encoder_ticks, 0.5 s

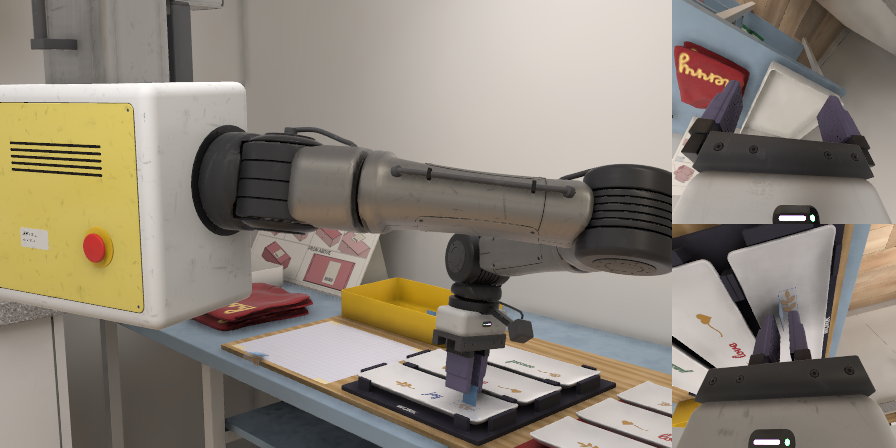R joints 77 79 -102 133 80 -76 -17, 303 -345 54, -15 5 -99, -94 31 16, 15. L joints 79 82 -68 115 93 -100 34, 407 449 236, 0 0 -100, 0 100 0, 94. Torso joints 376. Base. Camera -752 -802 475, 83 53 -17, 53 -85 -1
2923,2952,887,3564,2956,1181,1849,15,2943,2977,1272,3361,3107,907,2431,94,376,0,0,2048

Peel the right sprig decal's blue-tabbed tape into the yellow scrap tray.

2912,2948,882,3559,2943,1193,1851,0,2943,2977,1272,3361,3107,907,2431,94,376,0,0,2048
